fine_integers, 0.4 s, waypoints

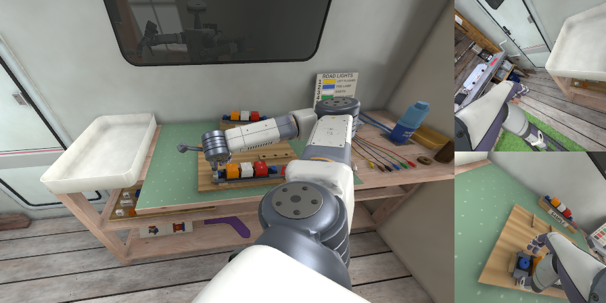R 381 -471 72, 0 -1 -100, 44 -90 1, 60, tips 15 9 124, 24 85 125, 5 85 125, -10 41 63, -22 39 56. L 625 2 258, 0 0 -100, -100 0 0, 96, tips 15 12 123, 21 -106 124, 4 -106 125, -13 -107 122, -28 -104 102. Base. Head -59 39. Camera 95 -73 552, 40 -67 -63, -86 -52 0
38063,-47055,7157,30538,7133,28,6020,1458,945,12417,2410,8475,12527,543,8454,12523,-985,4085,6335,-2180,3949,5603,62517,219,25772,22217,-22207,-2,9600,1510,1197,12309,2107,-10567,12423,400,-10622,12529,-1251,-10688,12155,-2813,-10439,10220,0,0,0,-10260,6755

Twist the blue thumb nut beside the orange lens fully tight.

37136,-46025,14038,30282,8158,49,6065,1432,897,12458,2415,8521,12538,533,8437,12529,-983,4052,6472,-2181,3961,5909,62497,222,25792,22217,-22208,1,9600,1509,1197,12309,2107,-10568,12423,400,-10622,12529,-1251,-10688,12155,-2813,-10440,10220,-1,8,3,-10258,6755
